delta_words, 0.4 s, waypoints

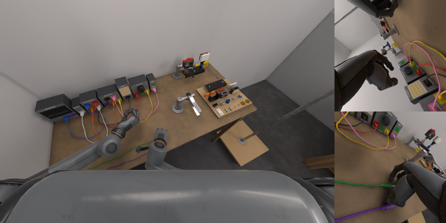R -46 664 219, -2 100 7, 15 -7 99, 10, tips 17 28 108, 26 64 109, 6 44 75, -13 40 67. L -206 527 332, -29 14 95, -96 0 -29, 14, tips 20 -26 124, 25 -68 125, 6 -45 115, -12 -33 68. Base. Head 0 58. Camera 1485, 0 85 53, 100 0 0

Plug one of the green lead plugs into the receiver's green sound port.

R down 4 close 1t500500500i500500500m500500500r500500499 L close 1t500500500i500500500m500500500r500500499 B500500500
